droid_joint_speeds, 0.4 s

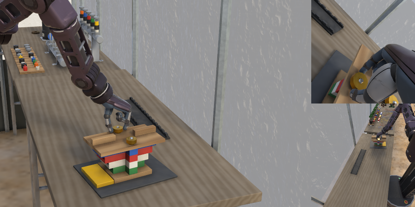R joints -5 120 -51 126 -15 -20 132, 321 -426 125, 1 1 -100, 98 -19 0, 19, tips 11 16 104, 13 59 105, 5 36 54, -8 34 50, -18 33 45. Torso joints 708. Base. Camera -357 -1494 676, 57 75 -35, 80 -60 2

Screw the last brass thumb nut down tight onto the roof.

[1.46, -0.52, -0.66, -0.76, -0.69, 1.95, -1.16, 0.77, 0.002, 0.002, 0.000, 0.000, 0.003, 0.000, 0.000, 0.000, 0.013, 0.000, 0.000, 0.007, -0.001, -0.002, 0.009, 0.000, 0.000, 0.000, 0.000]
